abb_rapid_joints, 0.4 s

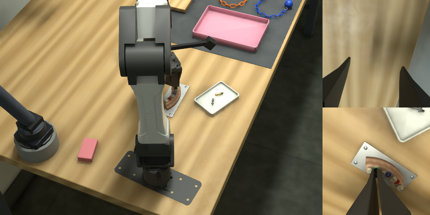R joints 29 -3 126 58 91 -113, 306 -214 43, -1 -2 -100, -61 -79 2, 5. L joints 0 22 80 77 89 0, 393 295 111, 2 -2 -100, 1 100 -2, 75. Camera -511 -702 1029, 55 36 -75, 50 -86 -5
T_ROB_R: MoveAbsJ [28.6,-3.4,125.9,58.2,90.7,-113.5], vmax, fine, tool0;
T_ROB_R: g_MoveTo 4.8;
T_ROB_L: MoveAbsJ [0.3,22.3,79.9,76.7,88.8,-0.4], vmax, fine, tool0;
T_ROB_L: g_MoveTo 75.0;

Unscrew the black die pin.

T_ROB_R: MoveAbsJ [28.7,-2.8,124.5,58.6,90.4,-102.7], vmax, fine, tool0;
T_ROB_R: g_MoveTo 20.8;
